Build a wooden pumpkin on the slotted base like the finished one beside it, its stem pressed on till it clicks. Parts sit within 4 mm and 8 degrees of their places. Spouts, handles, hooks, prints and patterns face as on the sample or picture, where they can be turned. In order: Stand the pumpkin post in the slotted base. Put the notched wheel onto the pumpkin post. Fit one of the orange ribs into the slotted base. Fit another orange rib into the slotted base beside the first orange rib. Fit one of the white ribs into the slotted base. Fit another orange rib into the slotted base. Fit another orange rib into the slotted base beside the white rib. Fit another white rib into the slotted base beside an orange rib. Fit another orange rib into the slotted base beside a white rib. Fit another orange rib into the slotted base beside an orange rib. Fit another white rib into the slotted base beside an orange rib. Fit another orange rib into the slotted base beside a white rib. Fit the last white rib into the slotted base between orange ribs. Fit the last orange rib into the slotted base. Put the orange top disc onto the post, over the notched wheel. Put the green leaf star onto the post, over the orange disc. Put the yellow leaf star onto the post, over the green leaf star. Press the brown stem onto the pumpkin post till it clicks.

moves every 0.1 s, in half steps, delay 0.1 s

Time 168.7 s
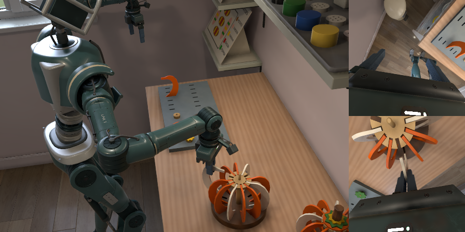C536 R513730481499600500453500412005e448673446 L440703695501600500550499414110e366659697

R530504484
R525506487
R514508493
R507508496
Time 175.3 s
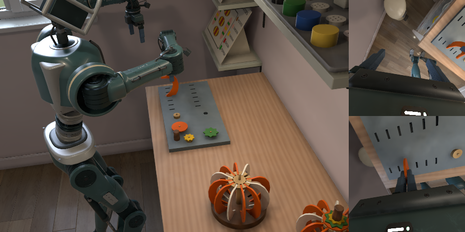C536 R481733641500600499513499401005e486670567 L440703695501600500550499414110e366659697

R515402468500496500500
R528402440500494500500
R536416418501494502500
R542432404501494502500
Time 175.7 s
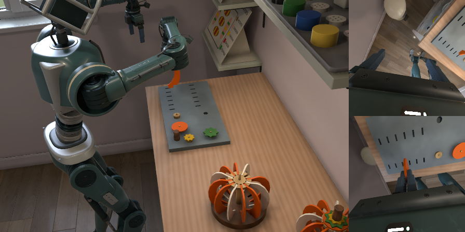C536 R486713630500600500516500401005e493660555 L440703695501600500550499414110e366659697

R546444394498492501500
R549456391498492501500
R550464388498492501500
R551468385498490501500
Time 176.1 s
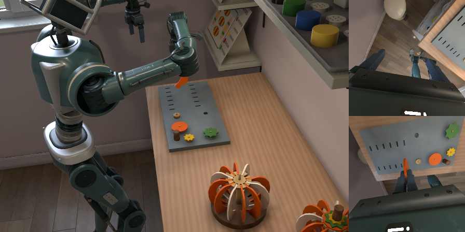C536 R496703607500600500522500402005e500656533 L440703695501600500550499414110e366659697

R551472385500490500500
R551476385500490500500
R551480385498490501500e490498395
R551482385498490501500
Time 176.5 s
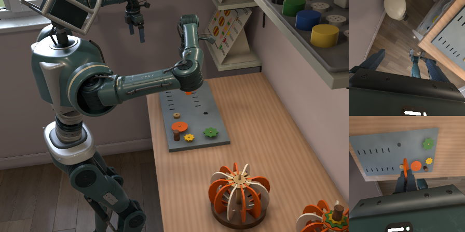C536 R505698586500600501528501404005e501656515 L440703695501600500550499414110e366659697

R552484385497490499500
R552486385499490498500
R552490383500490500500
R552492383500492500500
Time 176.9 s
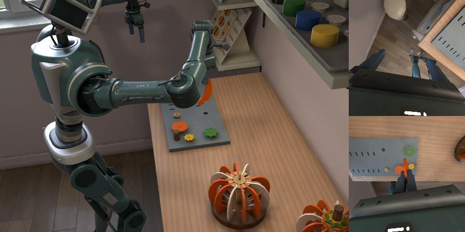C536 R518695559500600501536501407005e495658490 L440703695501600500550499414110e366659697

R552494383498492501500
R552496385497490499500
R552496385499490498500
R550498384500490500500e465506451
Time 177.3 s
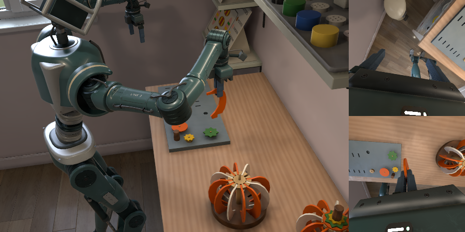C536 R529694534500600500542500409005e488661476 L440703695501600500550499414110e366659697

R550502384500490500500
R552504383499492498500
R552506383499492498500
R552510383497492499500
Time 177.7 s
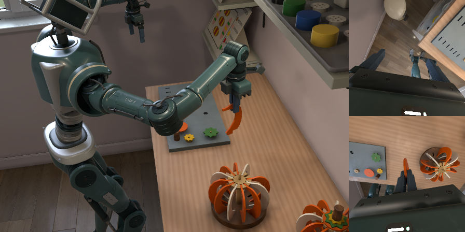C536 R538694513500600501547501412005e483662470 L440703695501600500550499414110e366659697

R551514385497492499500
R550520388499492498500
R548532394500494500500
R534566423500496500500
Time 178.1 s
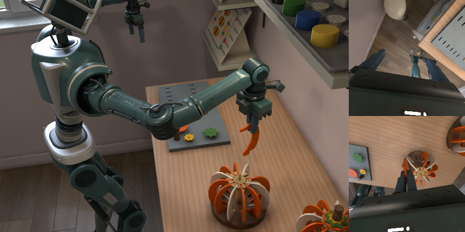C536 R549697489499600501552501414005e481664467 L440703695501600500550499414110e366659697

R521598458
R510618484497498499500
R503618496
R501594502
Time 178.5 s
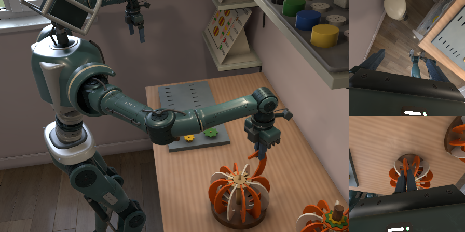C536 R553718480499600500553501415005e480668466 L440703695501600500550499414110e366659697

R501562502501500497500
R501530502e498500496
Re498496496
hold
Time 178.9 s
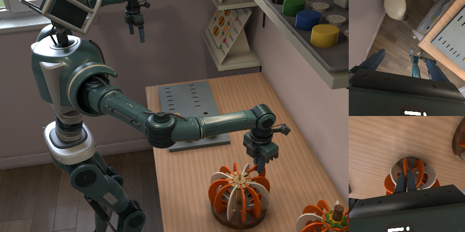C536 R553730480500600501553500415005e480670466 L440702695501600500550499414110e366658697

hold
hold
hold
R495500498501500502500
R491502496
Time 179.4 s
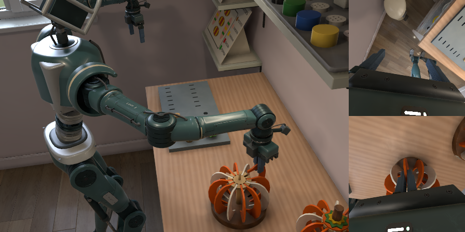C536 R553730480500600501553501415005e480670466 L440703695501600500550499414110e366659697

R490504494
R491508496
R494508497
R497508499
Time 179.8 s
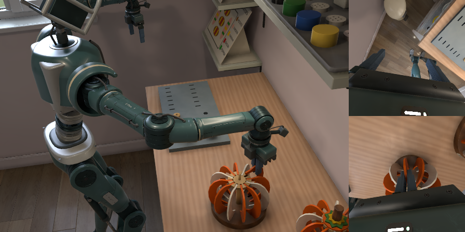C536 R551731479499600501553501415005e478670464 L440703695501600500550499414110e366659697

R500510500
R500514500
R500516500
R500514500
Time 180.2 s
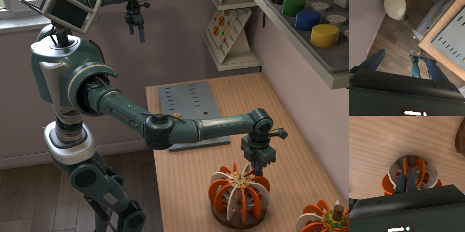C536 R551733479499600501553501415005e478671464 L440703695501600500550499414110e366659697

R500510500
R500508500
hold
hold
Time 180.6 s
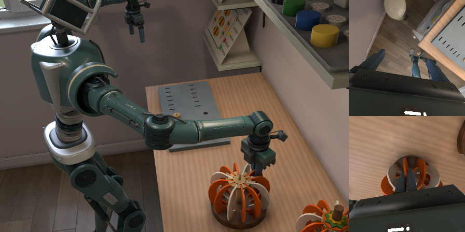C536 R551735479499600501553501415005e478671464 L440703695501600500550499414110e366659697

hold
hold
hold
R500504500500500500515
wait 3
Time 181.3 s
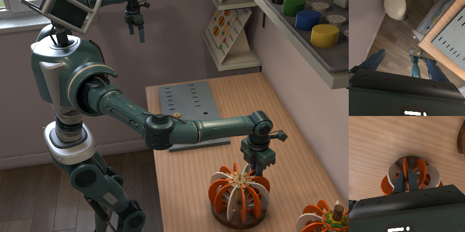C536 R551735479499600501553501415019e478671464 L440703695501600500550499414110e366659697

hold
hold
R500488500
R500466500
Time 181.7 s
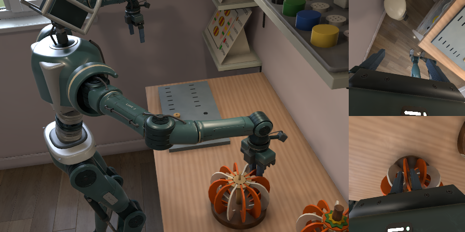C536 R551735479499600501553501415020e478671464 L440703695501600500550499414110e366659697

R497434504502494499540
R492404511500484500540
R479406533500466500540
R458436567500442500540
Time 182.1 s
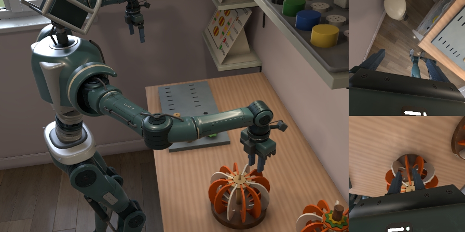C536 R550723480500600501558501418033e477669463 L440703695501600500550500414110e366659697

R444470588500424500540
R440492592498416501538
R440506592499412503500
R441514590501408502500
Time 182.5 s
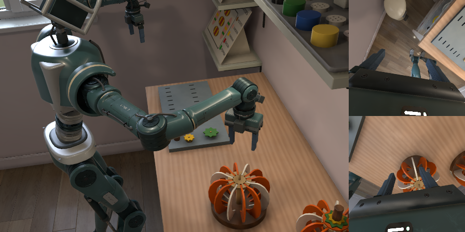C536 R540714496500600500590500456069e474668461 L440703695501600500550499414110e366659697

R444516588503406501500
R446518587500404500500
R445520585500404500500e516494514 Le502500499
R447522584501404502500
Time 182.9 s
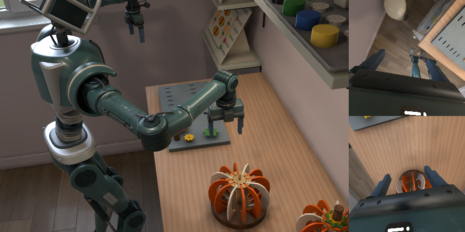C536 R527717514500600500597500523089e475669462 L440703695501600500550500414110e366659697

R448520581501404502500
R448524581500402500500
R450526581502402499500
R448526581501404502500
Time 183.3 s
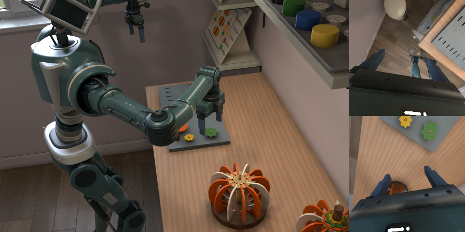C536 R516721532500600499559501581089e480668466 L440703695501600500550500414110e366659697

R448528581501406502500e538500546
R446530582500406500500e539498552
R444532583500408500500e542502559
R443534586500410500500e543508570
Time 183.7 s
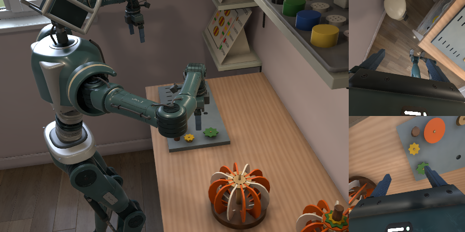C536 R503728551500600499484500599089e490669480 L440703695500600500550500414110e366659697

R444538588500414500500
R443544589501418502500
R450542578501432502500
R465538554502454499500
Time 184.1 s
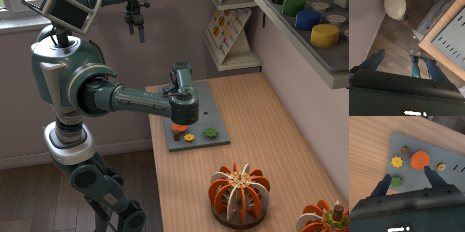C536 R493735567499600499434500575089e497671493 L440703695501600500550500414110e366659697

R481526528502476499500
R492512511500490500500
hold
hold
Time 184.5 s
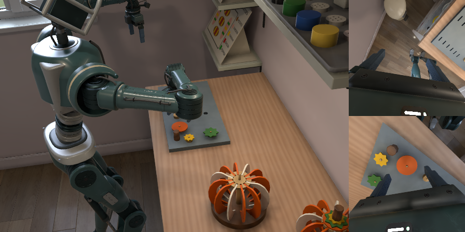C536 R488741575499600499418500558089e500674502 L440703695501600500550500414110e366659697

hold
hold
R499520498
R499542498
R501554497
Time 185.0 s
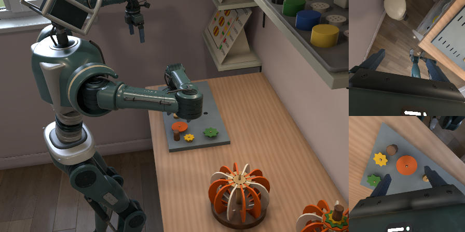C536 R487744574499600499419500558089e500676502 L440703695501600500550499414110e366659697

R502552499
R500538500
R498522501502500499460
R500508500502500499460
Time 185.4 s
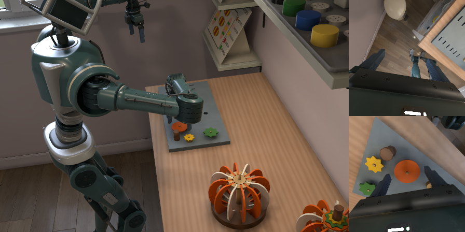C536 R487753574499600499419500558089e499680503 L440703695501600500550499414110e366659697

R500502500500500500460
R500500500500500500460
R500500500500500500460
R500500500500500500490
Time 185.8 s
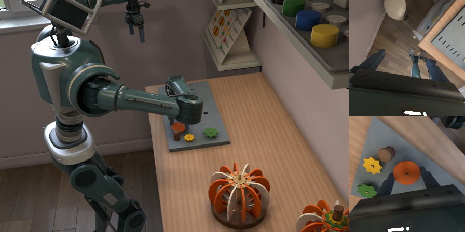C536 R487754574499600500419500558068e499680503 L440703695501600500550499414110e366659697

R500496500500502500490
R502478499500506500490
R503456496500516500500
R509434482500546500500e496466475
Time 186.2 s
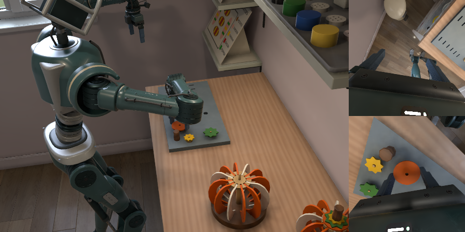C536 R488751574500600500421500561067e499680502 L440703695501600500550499414110e366659697

R515422465501578502500e489458454
R523428449501596502500
R527444439501602502500
R529456435500606500500
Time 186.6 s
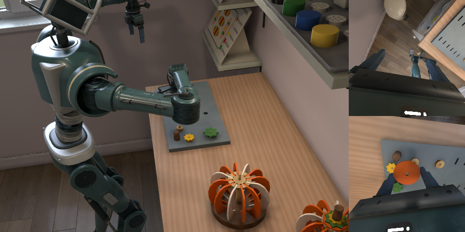C536 R491736566499600501466499594067e497673494 L440703695501600500550499414110e366659697

R530464432500606500500
R531470434498606501500
R531474434501608502500
R529480435501608502500e459492447
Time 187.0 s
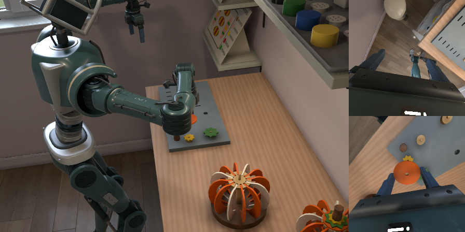C536 R499728550500600501551499586067e488670476 L440703695501600500550499414110e366659697

R529482435500608500500e459492452
R529484435498610501500e462494457
R530486437498610501500
R528486438500608500500
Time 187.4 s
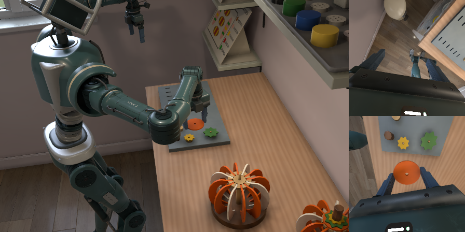C536 R504725538500600501594500533067e482669468 L440703695501600500550499414110e366659697

R528488438500608500500
R527490436500610500500
R529490435500610500500
R529492435500608500500
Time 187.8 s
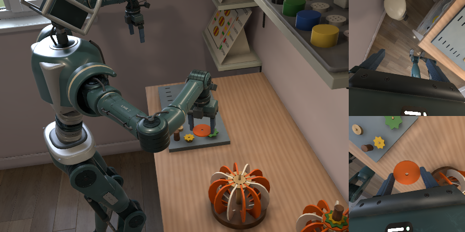C536 R510722525500600501589500455067e474669461 L440703695501600500550499414110e366659697

R529492435498608501500
R528492433498608501500
R530494432500608500500
R531494430500608500500
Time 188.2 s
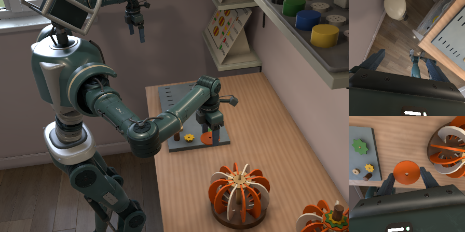C536 R516720511500600500531500405067e468670456 L440703695501600500550499414110e366659697

R533496429500606500500
R534496426500606500500
R534496423500604500500
R536498418500602500500
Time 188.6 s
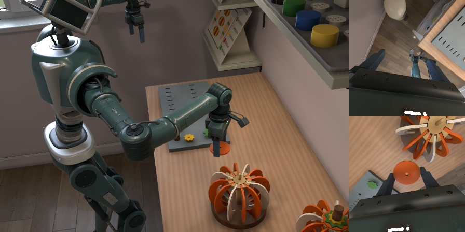C536 R523720496500600500455500411067e463670453 L440703695501600500550499414110e366659697

R536498418500596500500
R529500431500574500500
R521502450500548500500
R512502476500522500500
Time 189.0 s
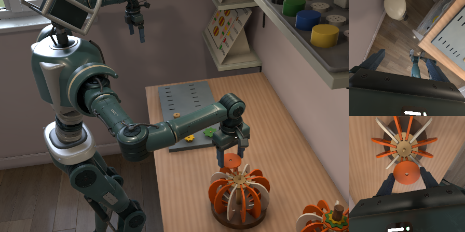C536 R531719480499600501410500456067e462669452 L440703695501600500550499414110e366659697

hold
hold
R500500500500500500500
R501500497
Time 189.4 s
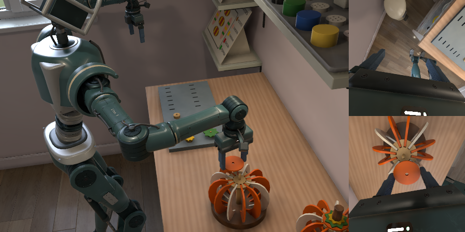C536 R531720479499600501409500459067e462669452 L440703695501600500550499414110e366659697

R508500480
R515502465
R519506459
R517508464
